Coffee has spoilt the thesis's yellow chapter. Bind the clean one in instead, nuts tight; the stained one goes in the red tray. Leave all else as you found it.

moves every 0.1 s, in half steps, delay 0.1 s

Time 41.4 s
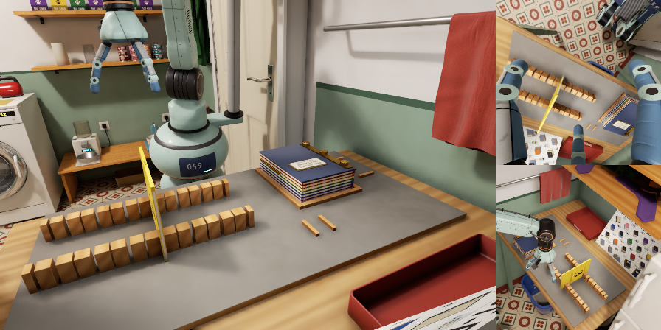C523 R435522423500600500593500536142t500418647i571541647m429541647e447446508

hold
R500494500
R500480500e500482500
R500464500e498464501
R501452497e498454501
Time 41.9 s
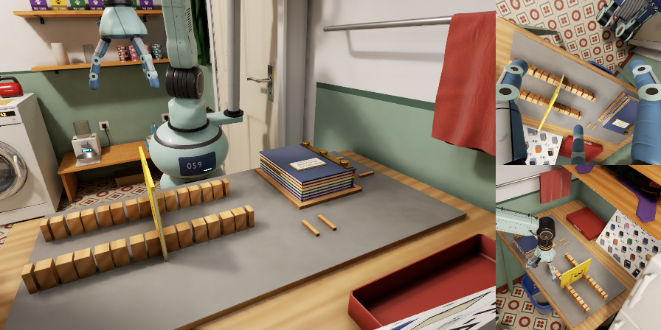C523 R435518424500600500593500536142t500418647i571541647m429541647e447445508

R501450497e498456501
R500448500e499456503
R500460500e498458501
R500476500e499458498
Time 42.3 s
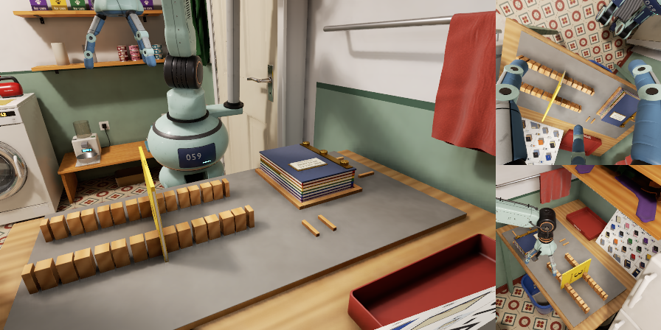C523 R435507423500600500593500536142t500418647i571541647m429541647e447435509

R500494500
hold
hold
hold
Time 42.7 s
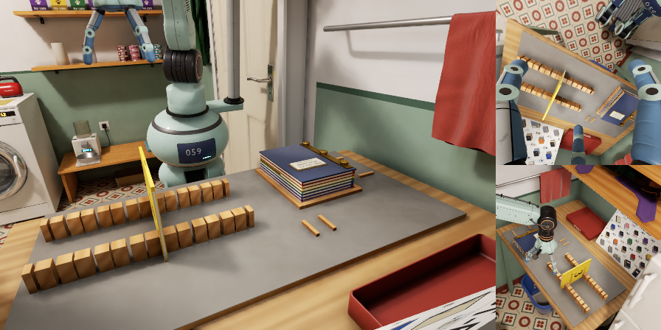C523 R435506423500600500593500536142t500418647i571541647m429541647e447429508

R500498500
B502500500
B511501501
B525502503
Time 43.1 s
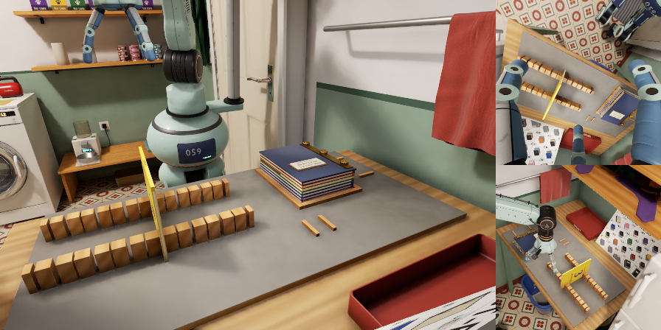C523 R435506423500600500593500536142t500418647i571541647m429541647e447429508

B539503504
B550504505
B557504506
B560504507
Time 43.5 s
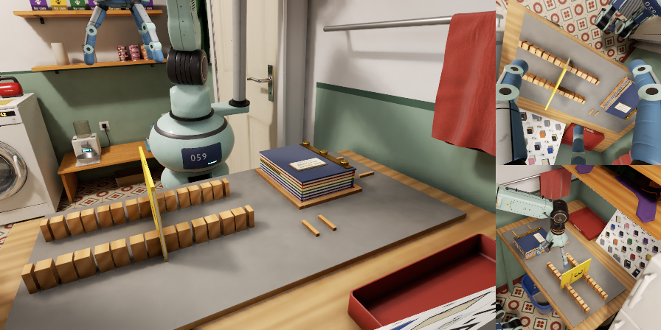C523 R444506407500600500593500538142t500418647i571541647m429541647e454429495

B559504507
B554504506
B545504505
B534503503
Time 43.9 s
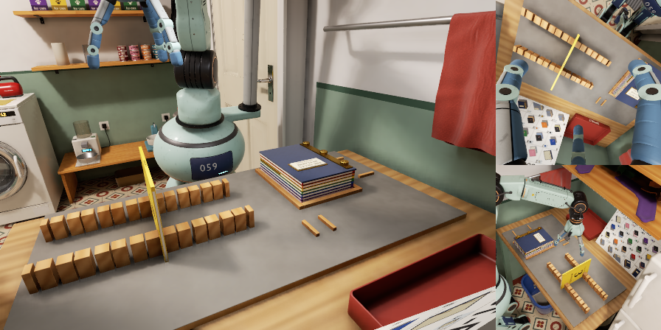C523 R458506384500600500592500539142t500418647i571541647m429541647e465429472

B519501502
hold
hold
hold
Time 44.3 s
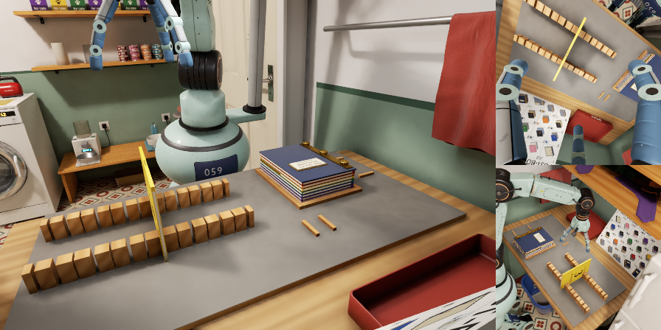C523 R461506378500600500592500540142t500418647i571541647m429541647e470429463

hold
hold
hold
hold
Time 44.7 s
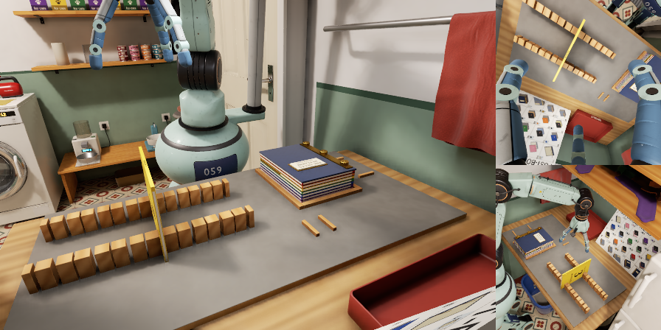C523 R461506378500600500592500540142t500418647i571541647m429541647e470429464

hold
hold
hold
hold
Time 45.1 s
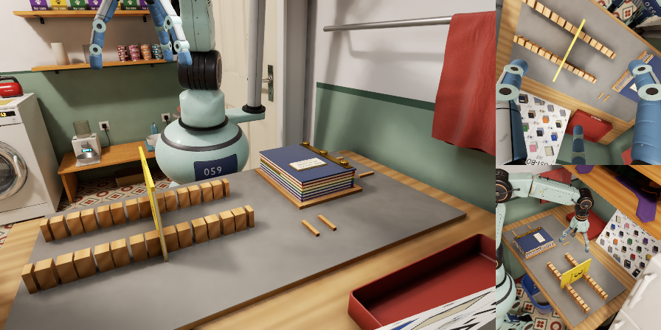C523 R461506378500600500592500540142t500418647i571541647m429541647e470429464

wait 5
R497508499500520500500t500503500i497498500m503498500
R495518498500544500500t500512500i490494500m510494500
R492530497500572500500i490494500m510494500
R490538497500590500500t500510499i491495499m509495499
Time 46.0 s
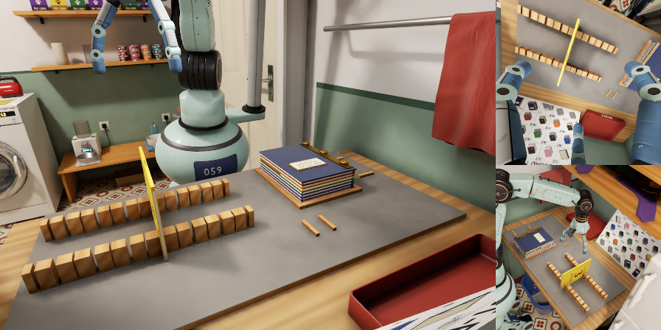C523 R460508378500600500598500519132t500426647i564537647m436537647e470430463

R488542496500602500500t500507499i491495499m509495499
R488542496500606500500t500506500i490495500m510495500
R488544496500608500500t500505500i489494500m511494500
R490544495500608500500t500506500i489494500m511494500
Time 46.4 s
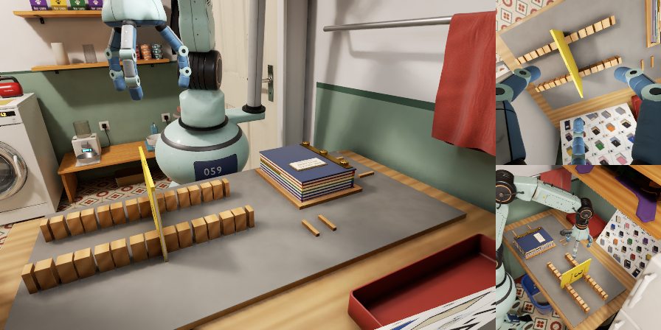C523 R458518377500600500583500445109t500435646i553531647m447531647e469430460

R489544494500608500500t500507500i490494500m510494500
R488544496500608500500t500508500i490494499m510494499
R488544496500608500500t500509500i490494495m510494495
R488544496500610500500t500509500i490494492m510494492
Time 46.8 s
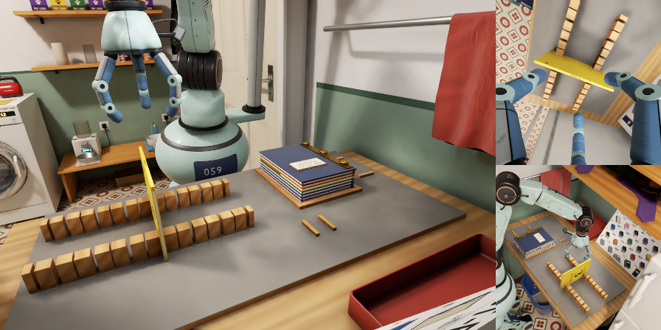C523 R455527376500600501517501401084t500444646i541524646m459524646e469432456

R488544496500608500500t500509500i488493487m512493487
R488544496500608500500t500511496i489494490m511494490
R490542495500604500500t500512493i490494494m510494494
R490538495498598501500t500512489i497498498m503498498
